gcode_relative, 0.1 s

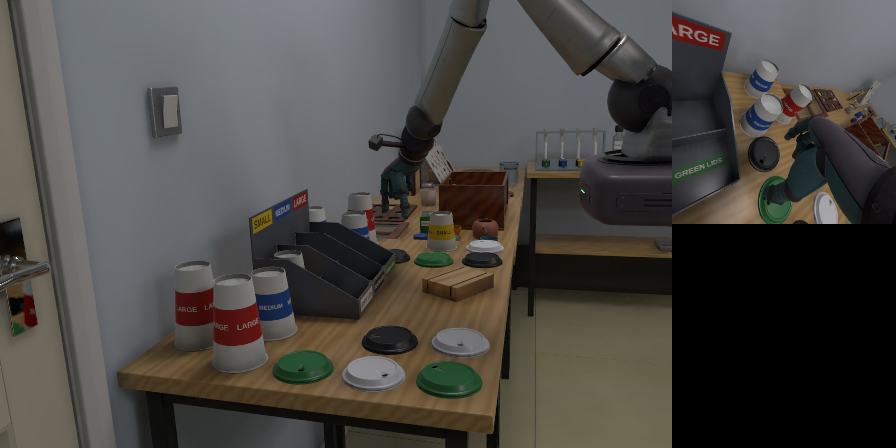R 544 -189 135, 0 -1 -100, 65 -76 0, 53, tips 15 0 125, 15 93 126, 6 43 74, -10 40 66, -21 39 59. Base. Camera 229 1168 427, 31 -92 -22, -95 -31 -5

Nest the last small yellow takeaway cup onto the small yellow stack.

G91 G1 X-10.5 Y-20.7 Z-1.9 A0.0 B0.0 C0.0 S53.8
